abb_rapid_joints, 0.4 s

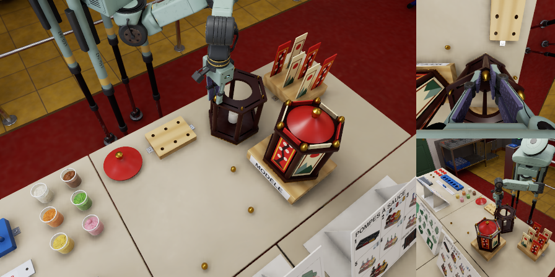R joints -38 116 76 92 63 102 49, 698 -120 214, 0 0 -100, -94 33 0, 17. Torso joints 585. Base. Camera 1018 -648 902, -30 46 -84, 82 57 2
MoveAbsJ [-37.6,115.8,75.6,92.1,63.2,101.9,48.8], vmax, fine, tool0;
g_MoveTo 17.3;
Set_torso [585.1];
Set_base [0.0,0.0,0.0];

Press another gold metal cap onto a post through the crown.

MoveAbsJ [-37.6,116.2,75.3,91.7,62.9,102.5,49.0], vmax, fine, tool0;
g_MoveTo 0.0;
Set_torso [584.2];
